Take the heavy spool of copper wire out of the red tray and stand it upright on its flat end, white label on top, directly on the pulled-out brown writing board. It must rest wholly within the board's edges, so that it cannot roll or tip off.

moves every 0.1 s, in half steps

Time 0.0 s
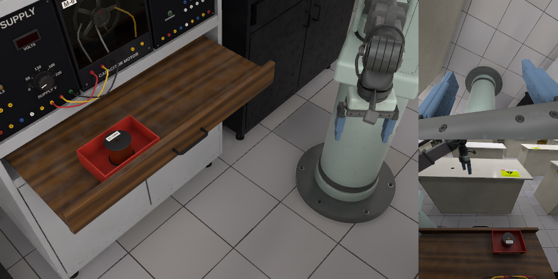C547 R585690425503600497401503512094e592642448

hold
R487504505498502502500
R464508512495504505500
R435514522491508508500
R412520530488512511500
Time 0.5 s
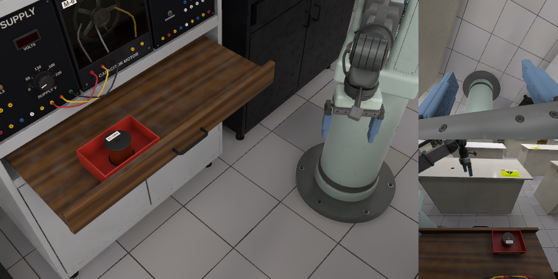C547 R575692428498600492401500516094e587643452

R397522536486516513500
R393522536486516513500
R389524537486514513500
R393524536486514513500
R392522539484514513500
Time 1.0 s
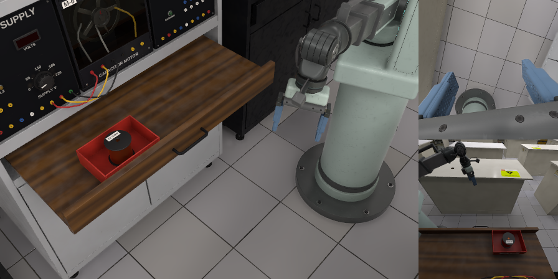C547 R547698437486597481405492530094e570650467

R394522538484514513500
R393522536484514513500
R391522537482516514500
R395522536482514512500
R393522536482514512500
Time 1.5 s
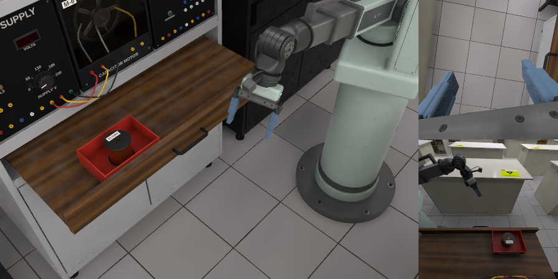C547 R519704447472591469411488543094e552658481

R395522534484514511500
R393520536482514512500
R393520536482512512500
R396522538482512510500
R392522539482512510500
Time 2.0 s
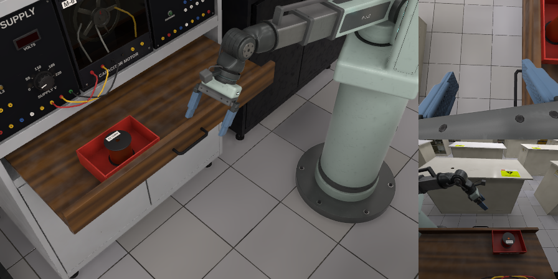C547 R491710456460582458418488556094e534667494

R394520538482512510500
R391520537480512510500
R393520536479512508500
R394520538479512508500
R392520539479512508500
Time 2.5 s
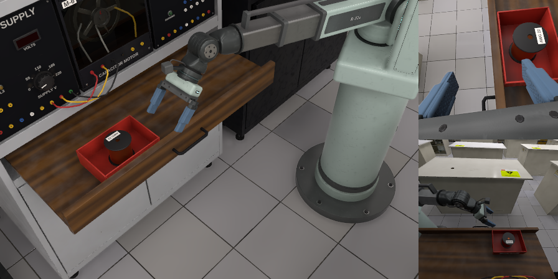C547 R462715466449570449425493566094e514677507

R397520538479512508500
R397520538479510508500
R411516533483508508500
R433512524487506505500
R462508514
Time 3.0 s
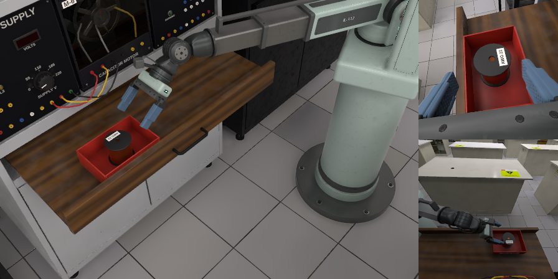C547 R440720474442558443430500571094e497687517

R487502505
hold
hold
R500502498
R495512495
R487524488
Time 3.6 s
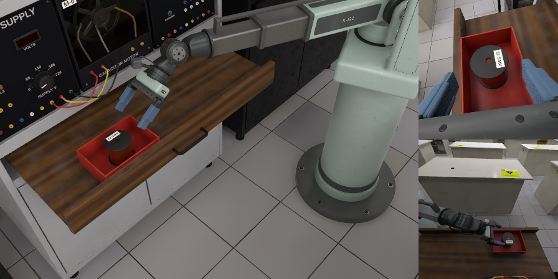C547 R439720474442558443430500572094e495689517

R477538478
R469548470
R466550466
R466542466
R472534471
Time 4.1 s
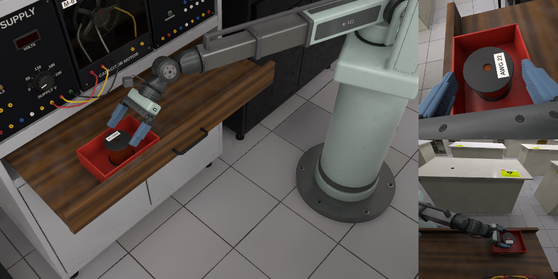C547 R432731466442558443430500572094e487698510

R477526478500500500472
R485516487
R490510490
R495504495
hold
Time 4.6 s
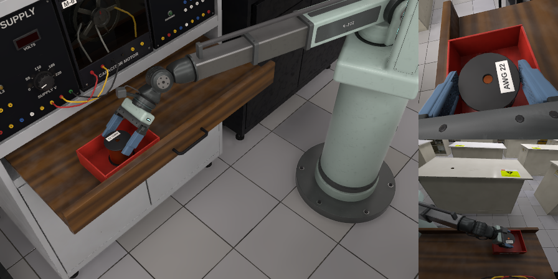C547 R428735462442558443430500572080e483702506

hold
hold
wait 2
R500494502
R500488502
R500472500
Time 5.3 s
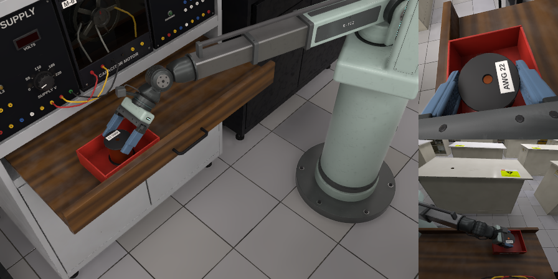C547 R428734463442559443430500572078e483701507

R500460500498502502500
R500444502
R506430507
R517428525500502500500
R532432546
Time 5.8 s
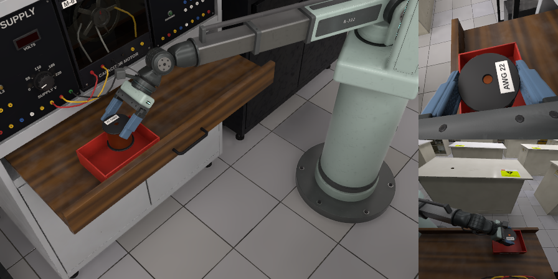C547 R430719466441558444431500573078e485689508

R549452568
R557474578498502500500
R563490587
R564498591500502500500
R565504589500502500500
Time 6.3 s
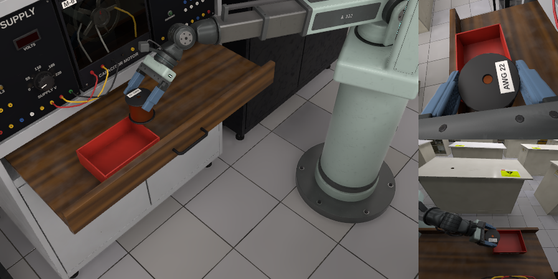C547 R445715487440558445432500574078e501684527

R563512587
R552538575500502500500
R541564559
R523576532500502502500
R509570512
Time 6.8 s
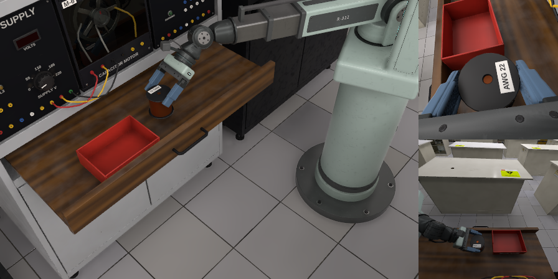C547 R455728502439558446434500575078e514694542

R501554504500502500500
R500532502
R502512500
hold
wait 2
R500500502
